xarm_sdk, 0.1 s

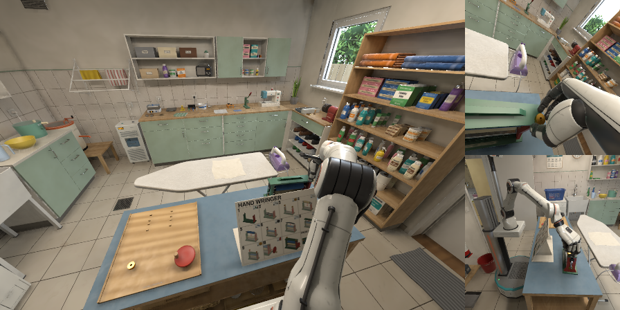R 646 -489 204, -1 0 -100, 82 -57 -1, 28, tips 28 41 177, 29 94 178, 1 86 178, -14 60 88, -31 58 79. Base. Camera 30 135 816, 83 -18 -53, -21 -98 0
arm.set_servo_cartesian([646.1, -489.1, 203.9, -179.7, 0.2, 55.0])
arm.set_gripper_position(177)
arm.move_thumb(28.3, 40.8, 176.6)
arm.move_index(29.3, 94.3, 177.9)
arm.move_middle(1.4, 86.5, 178.4)
arm.move_ring(-14.0, 59.5, 88.3)
arm.move_little(-31.1, 58.2, 79.3)
base.move(0.0, 0.0, 0.0)

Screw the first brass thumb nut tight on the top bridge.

arm.set_servo_cartesian([646.0, -489.5, 204.3, -179.7, 0.2, 55.0])
arm.set_gripper_position(174)
arm.move_thumb(10.3, 41.8, 176.6)
arm.move_index(43.3, 84.3, 177.9)
arm.move_middle(15.4, 95.5, 178.4)
arm.move_ring(-14.1, 59.5, 88.6)
arm.move_little(-30.8, 58.2, 79.3)
base.move(0.1, 0.1, 0.0)
